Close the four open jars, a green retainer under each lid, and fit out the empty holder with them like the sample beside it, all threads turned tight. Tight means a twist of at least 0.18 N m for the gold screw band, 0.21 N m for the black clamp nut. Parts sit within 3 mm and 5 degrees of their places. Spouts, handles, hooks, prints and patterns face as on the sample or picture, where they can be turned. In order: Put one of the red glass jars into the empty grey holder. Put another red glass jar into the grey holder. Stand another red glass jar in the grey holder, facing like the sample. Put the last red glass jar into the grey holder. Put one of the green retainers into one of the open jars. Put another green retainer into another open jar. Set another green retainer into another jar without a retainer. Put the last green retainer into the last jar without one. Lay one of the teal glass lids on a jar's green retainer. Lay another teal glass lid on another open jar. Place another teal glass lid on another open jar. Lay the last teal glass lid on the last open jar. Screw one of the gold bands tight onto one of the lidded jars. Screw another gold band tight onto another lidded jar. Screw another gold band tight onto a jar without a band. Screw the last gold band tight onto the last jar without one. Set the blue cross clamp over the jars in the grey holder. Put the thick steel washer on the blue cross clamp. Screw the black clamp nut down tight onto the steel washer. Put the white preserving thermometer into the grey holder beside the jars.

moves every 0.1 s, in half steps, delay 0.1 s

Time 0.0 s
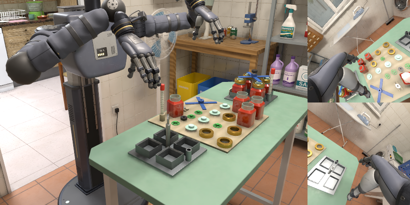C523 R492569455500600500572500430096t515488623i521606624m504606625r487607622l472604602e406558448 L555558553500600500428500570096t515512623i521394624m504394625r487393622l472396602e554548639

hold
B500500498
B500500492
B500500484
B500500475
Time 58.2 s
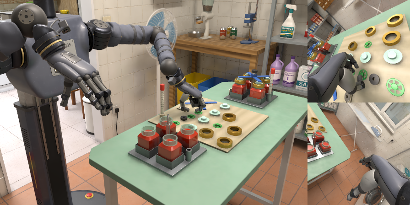C523 R459569406500600500596499473096t515488623i521606624m504606625r487607622l472604602e371560385 L541633531500600500401500510012t517472607i517434608m506456574r490460567l479461560e502564611

hold
hold
L498506499
L496514501
L498518501
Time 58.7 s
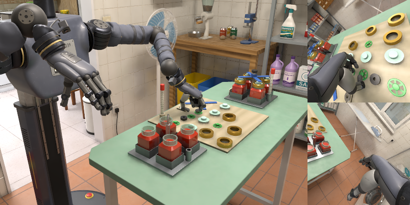C523 R459569406500600500596499473096t515488623i521606624m504606625r487607622l472604602e371560385 L541634531500600500401500510012t517472607i517434608m506456574r490460566l479461560e502564611

L500520500
L500518500
L499512502t500496500i500504500
L499508502t500495500i501505500
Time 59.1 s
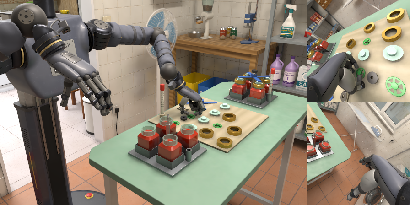C523 R459569406500600500596499473096t515488623i521606624m504606625r487607622l472604602e371560385 L541638531500600500401500510012t517472607i517434608m506456574r490460566l479461560e503565611

L500504500i501505500
Li501505500
Lt500499500i500505500
Lt500498500i500505500
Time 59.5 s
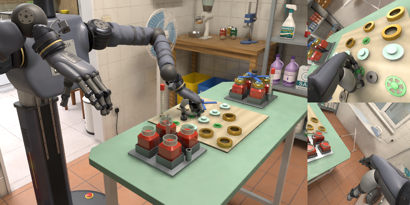C523 R459569406500600500596499473096t515488623i521606624m504606625r487607622l472604602e371560385 L541639532500600500401500510004t517467607i518440608m506456574r490460566l479461560e503566610

Lt500501499i500501499
Lt501498498i501502498m500500498r500500498l500500498
Lt501495497i501504497m500500497r500500497
Lm500500497r500500497l501500497
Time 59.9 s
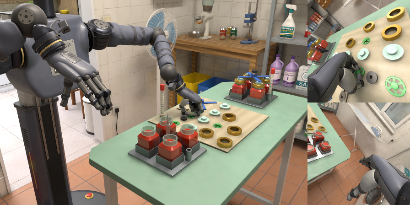C523 R459569406500600500596499473096t515488623i521606624m504606625r487607622l472604602e371560385 L541639531500600500401500510003t518467606i519442607m506456573r490460565l479461559e503566610

Lt500494498i501506498m500500497r500500497
Lm500500497r500500497l501499497
L500496500m500500497r500500497
L500486500i501507497m500500497r500500497l500500498
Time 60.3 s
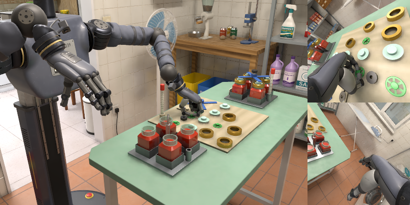C523 R459569406500600500596499473096t515488623i521606624m504606625r487607622l472604602e371560385 L541639531500600500401500510002t518466606i519442608m506456570r490460562l479461556e503566610

L500474500m500500497r500500497l500500498
L500462492
L500452477m500500497r500499498l500499498
L502448455e525494470
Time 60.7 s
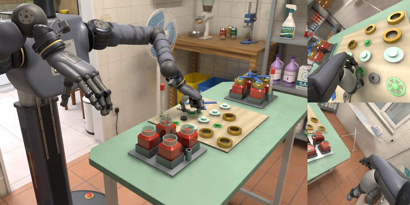C523 R459569406500600500596499473096t515488623i521606624m504606625r487607622l472604602e371560385 L541634531500600500400500510002t517467606i519443608m506456566r491460558l479460553e502564611

L503450430500502500500
L502452411m500499498r499499499l500499499
L498454404500504500500
L494452403
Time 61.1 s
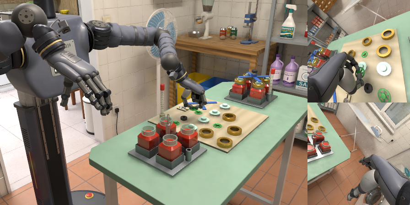C523 R459569406500600500596499473096t515488623i521606624m504606625r487607622l472604602e371560385 L541622514500600500401500511002t517467606i519443608m506455563r490459557l478459552e512566596

L488452403500502500500t501494497r500498499
L484452404501502498500
L479452405501504498500e527490404
L474454407e521484404
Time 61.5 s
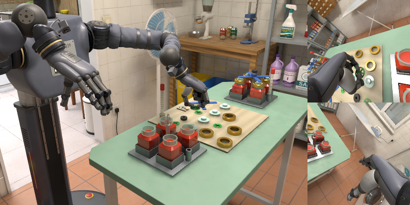C523 R459569406500600499596499473096t515488623i521606624m504606625r487607622l472604602e371560385 L539613496500600500401500513003t518467606i519443608m506455563r490457556l478458551e518566580

L468456408500502500500e514488400
L462462408500502500500e508488400
L456474406500504500500e501492402
L452488407e494496405
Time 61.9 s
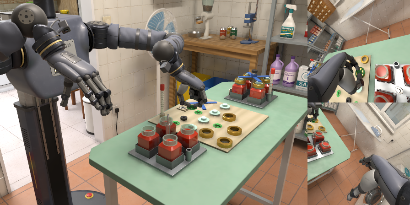C523 R459569406500600500596500473096t515488623i521606624m504606625r487607622l472604602e371560385 L532603475500600500401500515003t518467606i519443608m506455563r490457556l478458551e521563559

L445498409498502499500e486498402
L443510415498504499500
L445526424
L454542443500502500500
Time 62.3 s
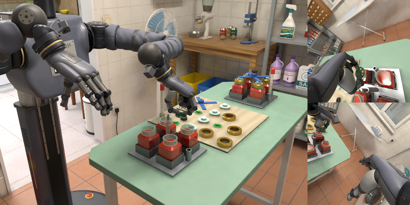C523 R459569406500600500596500473096t515488623i521606624m504606625r487607622l472604602e371560385 L520602455501600500402501518003t518467606i519443608m506455563r490457556l478458551e519563537

L469554464
L484548483
L495532496
L499514502
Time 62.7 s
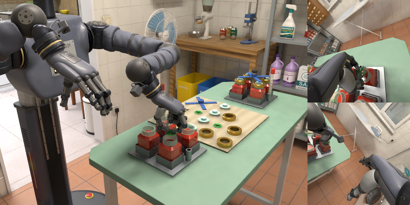C523 R459569406500600500596499473096t515488623i521606624m504606625r487607622l472604602e371560385 L513613446500600500402500518003t518467606i519443608m506455563r490457556l478458551e514570528

hold
L500500500
hold
hold
hold
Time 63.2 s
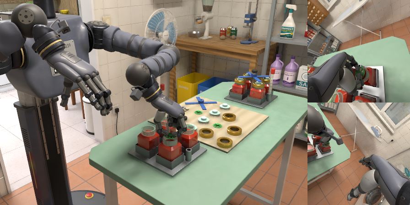C523 R459569406500600500596499473096t515488623i521606624m504606625r487607622l472604602e371560385 L513614447501600500402501518003t518467606i519443608m506455563r490457556l478458551e514570528

hold
L499500502
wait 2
L499502502
L499506504
L499508504
L499508502
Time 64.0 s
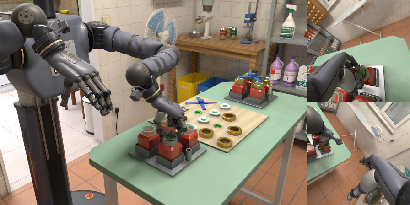C523 R459569406500600500596499473096t515488623i521606624m504606625r487607622l472604602e371560385 L513615447501600500402501518003t518467606i519443608m506455563r490457556l478458551e514570528

L500508500
L500506500
L500504500
Lt501496498i501505497
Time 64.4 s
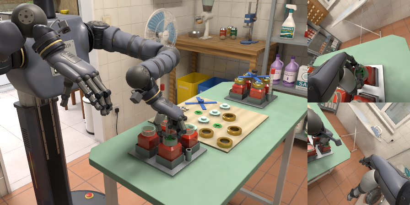C523 R459569406500600500596499473096t515488623i521606624m504606625r487607622l472604602e371560385 L513617447500600500402500518003t518467606i519443608m506455563r490457556l478458551e514571529

Lt500499499i500502499
L499498502t500501500i500499500
Lt500503501i500498500
L502498501t500504500i500497500
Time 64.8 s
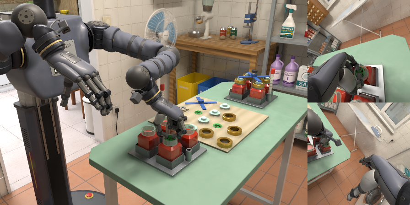C523 R459569406500600500596499473096t515488623i521606624m504606625r487607622l472604602e371560385 L513617447500600500402501518004t518467607i519441609m506455563r490457556l478458551e514571529

Lt500505501i500496500
Lt500502500i499495500m500501503r500501502l500501501
Lt500500499m500501507r500503503l500501504
Lm500502507r500502506l500501503
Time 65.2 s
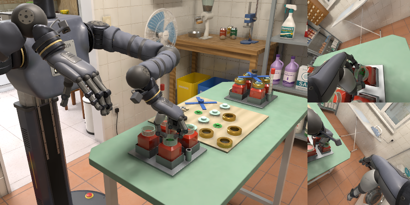C523 R459569406500600500596499473096t515488623i521606624m504606625r487607622l472604602e371560385 L513617447500600500402501518010t518472607i518436608m506456566r490458558l478459553e514571529

L500494500m500501507r500501504l501501505e502490501
L500486500i500500499m500500505l500500503
L499482502r500500502l500500503
L503482503t499501500i499499499r500500502
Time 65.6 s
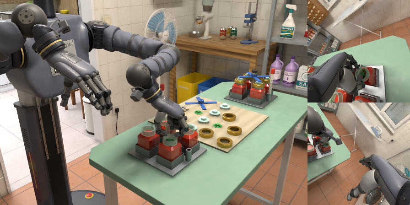C523 R459569406500600500596499473096t515488623i521606624m504606625r487607622l472604602e371560385 L513615447501600500402501518010t518471606i518436608m506457573r490459562l478460557e515570529

L520486510i499498500m500500501r500500502
L542494520500496500500r500500502l501500501
L563498535500494500500r500500502
L580500548500494500500r500500502
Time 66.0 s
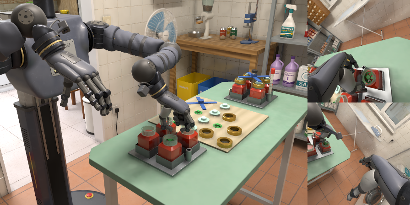C523 R459569406500600500596499473096t515488623i521606624m504606625r487607622l472604602e371560385 L519613450501600500401500517011t517472606i517434608m506457574r490460564l478460558e516568532

L587500558500494500500l500501501e519490566
L586500564500492500500e516488567
L580500569500492500500e512492566
L575502571500492500500e509496571
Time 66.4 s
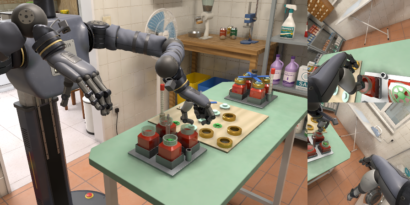C523 R459569406500600500596499473096t515488623i521606624m504606625r487607622l472604602e371560385 L540613465500600500401500511011t517472606i517434608m506457574r490460566l478461559e520567549

L570508576500492500500e505498570
L564520581500492500500e501504571
L556534582500492500500e496508572
L549544583500492500500
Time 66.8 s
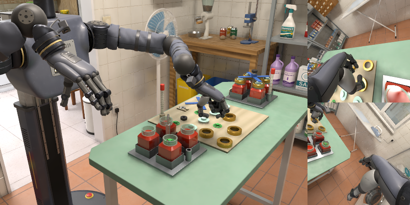C523 R459569406500600500596499473096t515488623i521606624m504606625r487607622l472604602e371560385 L553616480500600500400500505011t517472606i517434608m506457574r490460566l478461559e521567561

L542552585500492500500
L538554586500492500500
L533550582501494498500
L526544578501494498500
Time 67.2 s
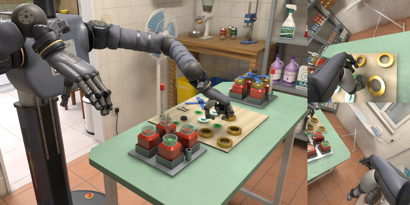C523 R459569406500600500596499473096t515488623i521606624m504606625r487607622l472604602e371560385 L563628501500600500400500499011t517472606i517434608m506457574r490460566l478461559e518570579

L517534559e488498542
L509520534500498500500
L504508514500498500500
hold
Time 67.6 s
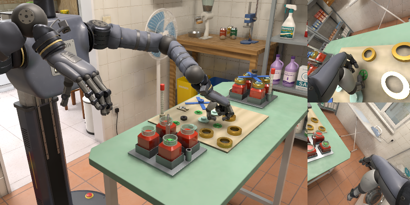C523 R459569406500600500596499473096t515488623i521606624m504606625r487607622l472604602e371560385 L565633509500600500400500497011t517472606i517434608m506457574r490460566l478461560e516570585

hold
hold
L498506501
L496512501
L496518501
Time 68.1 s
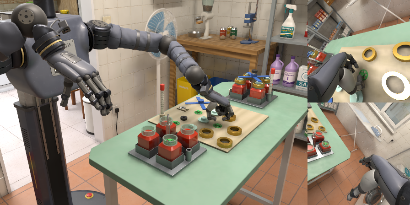C523 R459569406500600500596499473096t515488623i521606624m504606625r487607622l472604602e371560385 L565634510500600500400500497011t517472606i517434608m506457574r490460566l478461560e516571585

L498520499
L500518500
L500512500t500496500i500504500
L500508500t500495500i500505500
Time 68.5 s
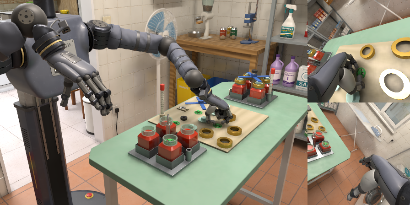C523 R459569406500600500596499473096t515488623i521606624m504606625r487607622l472604602e371560385 L565638510500600500400500497011t517472606i517434608m506457574r490460566l478461560e515572585

hold
L499502502i500505500
Li500505500
Lt500499500i500505500
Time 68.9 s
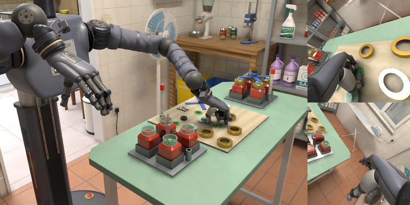C523 R459569406500600500596499473096t515488623i521606624m504606625r487607622l472604602e371560385 L565639510500600500400500497004t517467606i518439608m506457574r490460566l478461560e515573585

L500500500t500502500i500501499
Lt501499499i501502498m500500499r500500499l500500499
Lt501496498i501504497m500500497r500500497l501500497
Lt501495498
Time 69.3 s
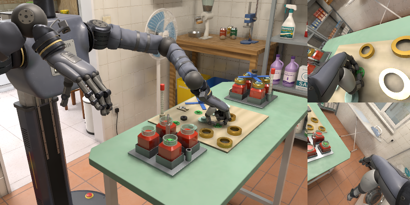C523 R459569406500600500596499473096t515488623i521606624m504606625r487607622l472604602e371560385 L565639510500600500400500497004t517468606i518442607m507457574r490460566l478461559e515573585

L500496500t500495498i500505498m500500497r500500497l501499497
L500488500i500505499m500500497r500500497l501499498
L498468499t500498499i500503499m500500497l500500498
L493448496m500500497r500500497l500500498
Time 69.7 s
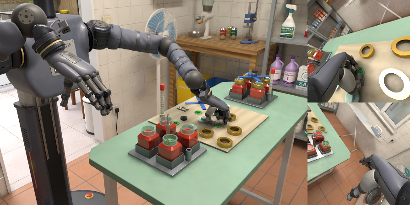C523 R459569406500600500596500473096t515488623i521606624m504606625r487607622l472604602e371560385 L565638510500600500400500497002t518466606i518442608m507457570r490460562l479460556e515572585

L479432486500504500500m500500497r500499498
L465424476500508500500m500499498l500499499
L452424465500510500500e509472492
L441428458500510500500
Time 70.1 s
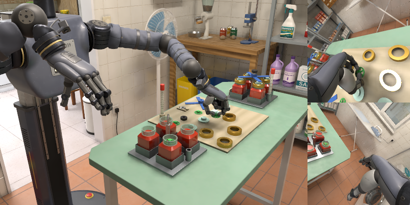C523 R459569406500600500596500473096t515488623i521606624m504606625r487607622l472604602e371560385 L561624507501600500400501500002t518466606i518442608m507456566r490459559l479460554e516568586

L434432454499512502500t500497499i501504498r499499499
L432436454499512502500i501505498m500500499l500499499
L430442453502512501500t500496498i501505497m500500498r500499498l500499498
L427448450502514501500t500495498i501506497m500499497r500499498
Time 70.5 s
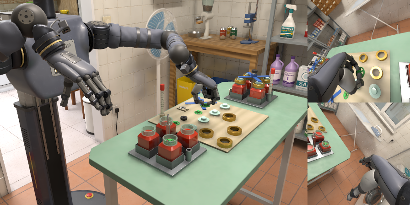C523 R459569406500600500596500473096t515488623i521606624m504606625r487607622l472604602e371560385 L547609497500600500400500508002t518466606i518442608m507456566r490458559l478459553e518564581

L422464445499514502500t500496498i501505497r500499498e512486449
L418480443500514500500l500500499e511492441
L414492442500516500500t501497499i501504498e508500436
L415500440499516502500t500499499i500503498m500501501r500500501l500500501e505502431
